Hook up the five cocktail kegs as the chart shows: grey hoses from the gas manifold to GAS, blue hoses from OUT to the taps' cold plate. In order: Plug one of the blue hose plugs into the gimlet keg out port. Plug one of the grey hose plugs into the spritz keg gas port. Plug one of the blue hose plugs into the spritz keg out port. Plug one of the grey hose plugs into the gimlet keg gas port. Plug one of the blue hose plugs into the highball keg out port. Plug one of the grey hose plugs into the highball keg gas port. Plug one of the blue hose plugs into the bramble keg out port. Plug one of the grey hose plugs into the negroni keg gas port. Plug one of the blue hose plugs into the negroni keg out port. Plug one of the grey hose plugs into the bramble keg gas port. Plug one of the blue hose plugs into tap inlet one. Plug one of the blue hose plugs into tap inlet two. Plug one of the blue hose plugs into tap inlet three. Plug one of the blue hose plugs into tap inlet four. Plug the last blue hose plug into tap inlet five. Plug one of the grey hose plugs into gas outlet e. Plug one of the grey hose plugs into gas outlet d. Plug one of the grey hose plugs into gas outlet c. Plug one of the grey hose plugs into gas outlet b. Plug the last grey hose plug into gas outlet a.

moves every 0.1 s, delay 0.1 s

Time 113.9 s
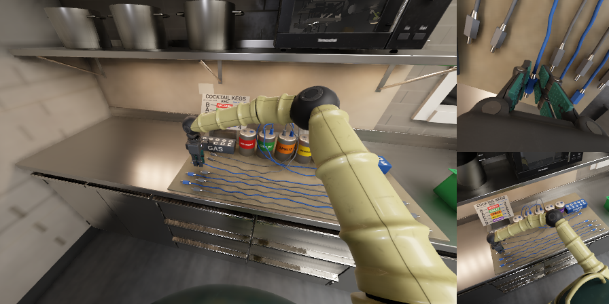C537 R464633409503599512489512401018e563532347

R544467495514489494500e535458478
R546471494514490492500e533459475
R548474493513490491500
R550476494513490489500
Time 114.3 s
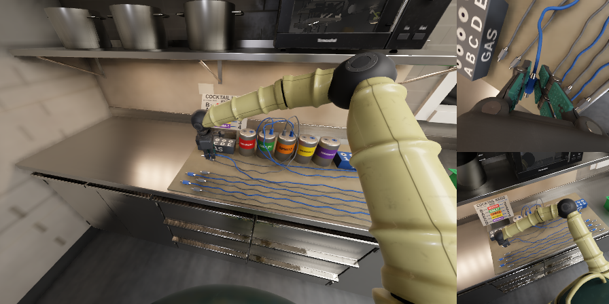C537 R483619407508594533507533406018e578515337

R552478494512491489500
R552480493512491488500
R553481493512491487500
R553482493511492486500
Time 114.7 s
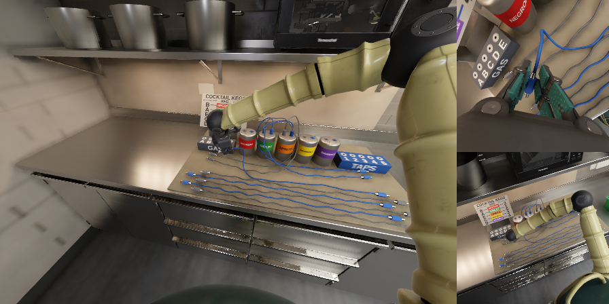C537 R505610405516584552527547416018e590502324

R553483493510493486500
R552483493509493485500
R552484493509493485500
R553485494509493484500
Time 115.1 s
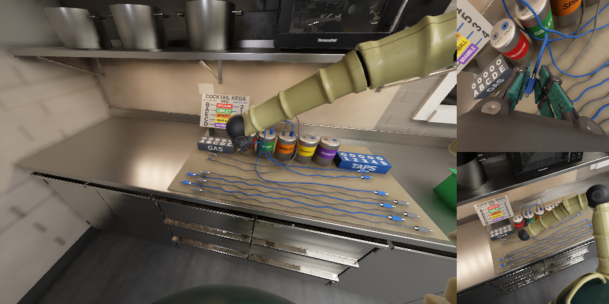C537 R528602402525570567546552428018e601493312

R554485494509493484500
R554485493508493485500
R554486493507493485500e524490472
R554487493507494485500e523492472
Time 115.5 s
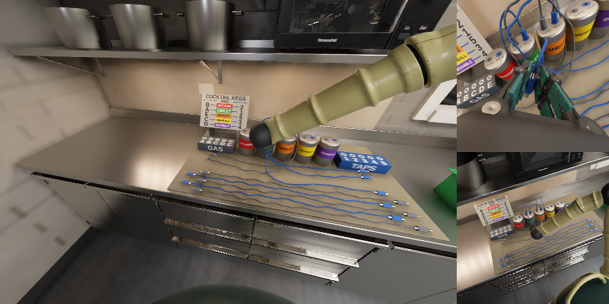C537 R552596399530555578565548441018e613488300

R553487494508494484500e526496472
R553487494507494485500e529500471
R554488495507493486500e531501470
R554489496507493486500
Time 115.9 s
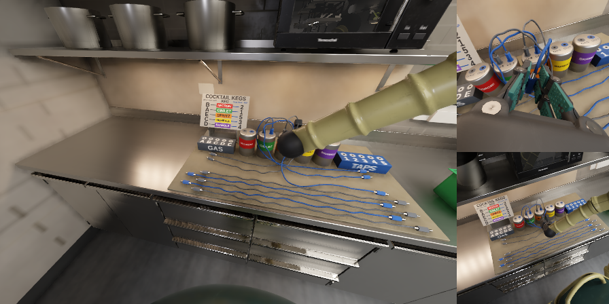C537 R575590397532539586580537453018e626488287

R554489497507493485500
R554491500507494485500e535511470
R554492503507493486500e533515472
R552494511508493486500e532519479
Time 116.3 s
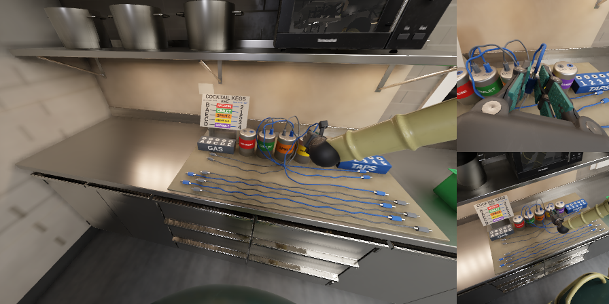C537 R599586397530524593591523465018e641493274

R550497519509493486500e529524489
R539503532509494486500e519526508
R525508543508495488500e509526527
R509513547506496491500e498523539
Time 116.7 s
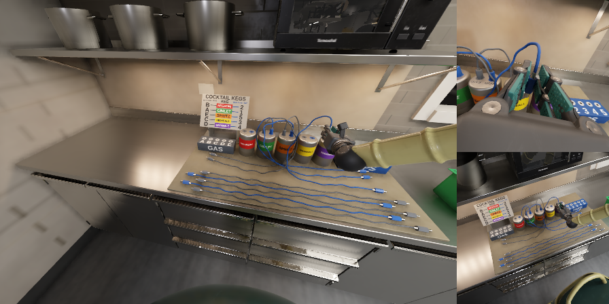C537 R617586407523507597597507477018e649503277

R499516545504497494500e491519542
R494516537
R492514529501499499500
R492511521
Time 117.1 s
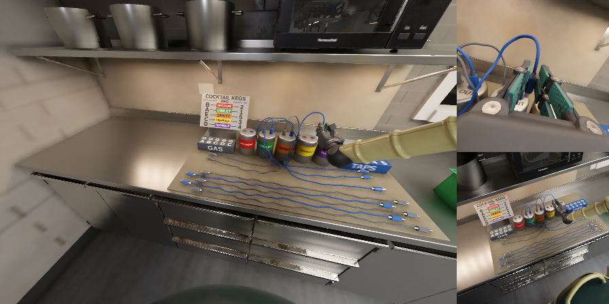C537 R618593425520500598598500480018e645510292

R494508515
R496504507
hold
hold
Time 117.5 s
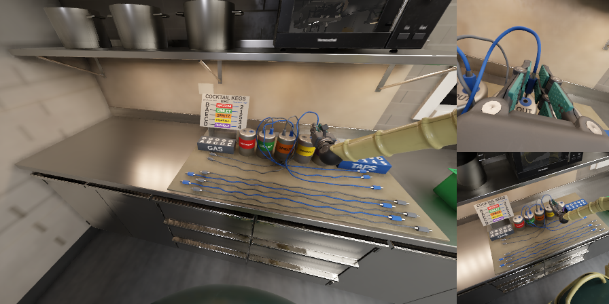C537 R617596430519500598598500481018e644512296

hold
hold
hold
hold
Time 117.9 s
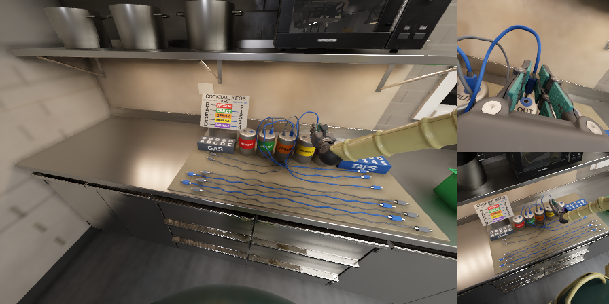C537 R616596430519500598598500481018e644512296

R499499499
hold
hold
hold
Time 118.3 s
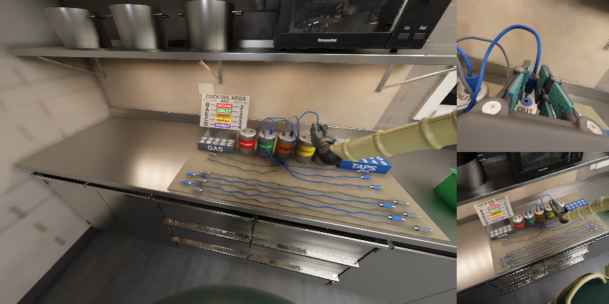C537 R616596430519500598598500481018e644512296

hold
hold
hold
R498500500
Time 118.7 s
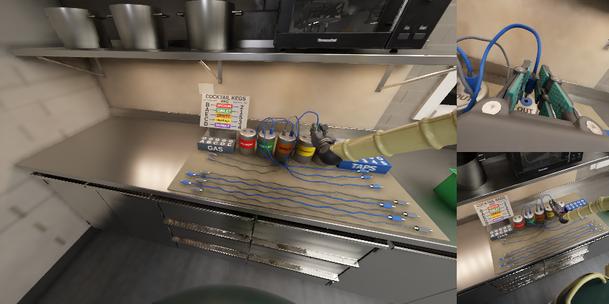C537 R616596430519500598598500481018e644512296

hold
hold
hold
hold
R502502500
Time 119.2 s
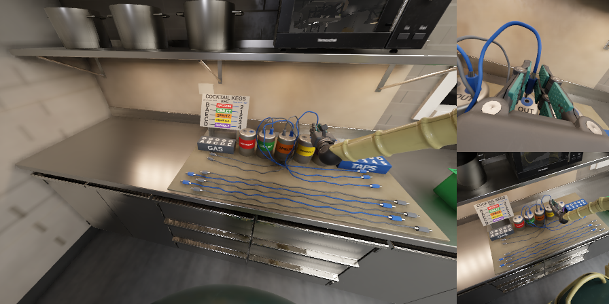C537 R616596430519500598598500481018e644512296

R503504501
R502505501
R501506500e498502504
R499505499
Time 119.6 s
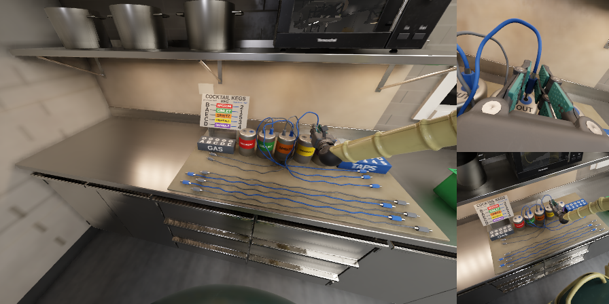C537 R617598430519500598598500481018e644514297

R499505499
R499506500
R500507500
R499510500500500500500
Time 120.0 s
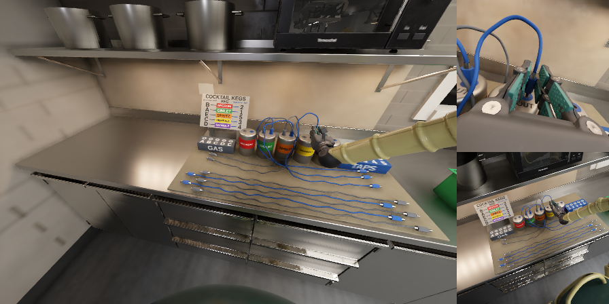C537 R617600430519499598598500481018e644515299

R499512500
R499513500
R499514500
hold
